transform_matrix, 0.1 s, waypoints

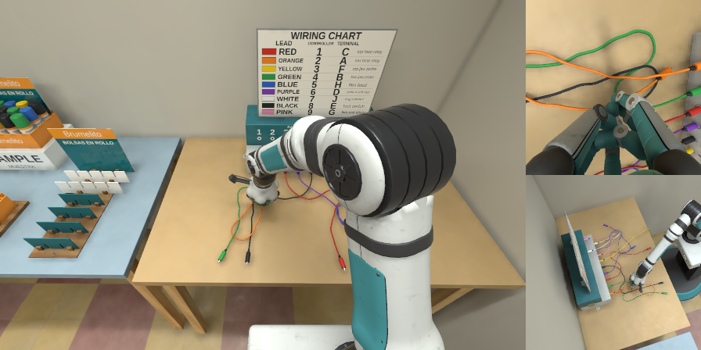R 562 189 885, 24 2 -97, 36 -93 7, 14, tips 0 24 106, 9 -6 148, 5 9 148, 5 -10 125, 23 9 79. Base. Head 0 45. Camera 23 188 1557, 71 0 -71, 0 -100 0
matrix: 0.901 0.361 0.242 0.562 0.368 -0.930 0.018 0.189 0.231 0.073 -0.970 0.885; gripper: 0.014; thumb: 0.000 0.024 0.106; index: 0.009 -0.006 0.148; middle: 0.005 0.009 0.148; ring: 0.005 -0.010 0.125; little: 0.023 0.009 0.079
base: 0.000 0.000 0.000
head: 0.001 0.785

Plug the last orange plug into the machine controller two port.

matrix: 0.901 0.362 0.240 0.563 0.368 -0.930 0.017 0.190 0.229 0.073 -0.971 0.884; gripper: 0.020; thumb: 0.000 0.027 0.099; index: 0.008 -0.002 0.146; middle: 0.005 0.006 0.146; ring: 0.012 -0.016 0.115; little: 0.021 0.006 0.093
head: -0.007 0.791
